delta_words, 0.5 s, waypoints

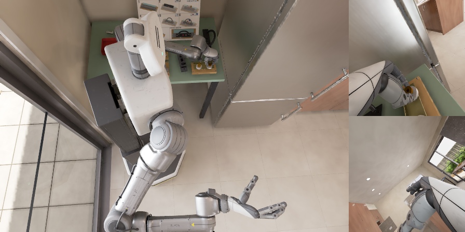R 352 793 24, 79 -14 60, 52 -37 -77, 104, tips 9 -10 133, 25 112 135, 7 113 135, -11 113 131. L 270 1203 847, 0 100 1, -99 0 -12, 8, tips 16 -34 134, 16 -67 136, 7 -48 68, -11 -46 60. Base. Camera 1263, 2 93 36, 100 -2 0

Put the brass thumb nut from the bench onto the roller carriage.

R right 1 away 1 tipaway 0 L down 3 away 2 cw 64 tipleft 1 close 8t502479493i503520493m500500500r500501501 B500500500
